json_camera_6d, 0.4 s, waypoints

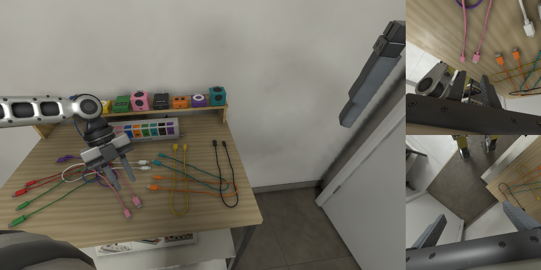R 213 -6 173, 0 74 67, -91 -28 31, 110. L -212 125 483, 32 90 29, 78 -42 47, 29. Base. Head 25 42. Camera 504, 0 -74 -67
{"right": {"position": [0.213, -0.006, 0.173], "rotation": [-0.422, 0.607, -0.673, -0.907, -0.283, 0.313], "gripper": 0.110}, "left": {"position": [-0.212, 0.125, 0.483], "rotation": [-0.545, -0.081, 0.835, 0.776, -0.424, 0.466], "gripper": 0.029}, "base": [0.000, 0.000, 0.000], "head": [0.435, 0.734]}

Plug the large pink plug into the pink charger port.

{"right": {"position": [0.213, -0.006, 0.173], "rotation": [-0.422, 0.607, -0.673, -0.907, -0.283, 0.313], "gripper": 0.110}, "left": {"position": [-0.201, 0.185, 0.524], "rotation": [-0.537, -0.080, 0.840, 0.783, -0.419, 0.461], "gripper": 0.029}, "base": [0.000, 0.000, 0.000], "head": [0.434, 0.734]}
